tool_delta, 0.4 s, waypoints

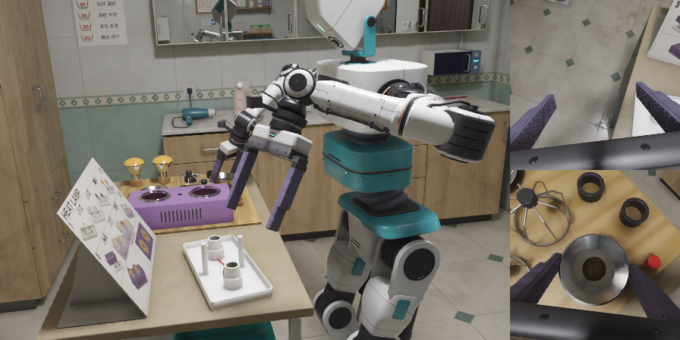R -144 578 1757, -37 88 29, 63 0 78, 106. L -20 356 854, -41 87 -29, -58 0 82, 128. Base. Camera 625, -1 30 95, 100 4 0

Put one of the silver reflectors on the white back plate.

R510435369521500461496 L500500500 B500500500
